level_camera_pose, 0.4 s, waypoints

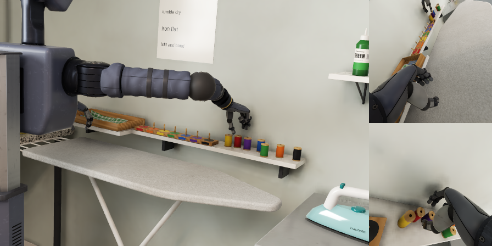R 248 351 1759, 23 96 15, 80 -27 54, 44, tips 15 17 124, 24 77 125, 6 76 125, -10 40 66, -22 39 59. L -439 421 1912, 9 100 2, -99 9 -13, 44, tips 15 -17 124, 21 -77 125, 4 -76 126, -13 -78 122, -28 -79 109. Base. Camera 1403, 1 19 98, 100 -7 0
R562588690523596515580473554044t500500500i500500500m500500500r500500500l500500500 L390605728509600502401509487044t500500500i500500500m500500500r500500500l500500500 B500500500

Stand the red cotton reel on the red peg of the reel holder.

R562589694520596519569473567044r500500499
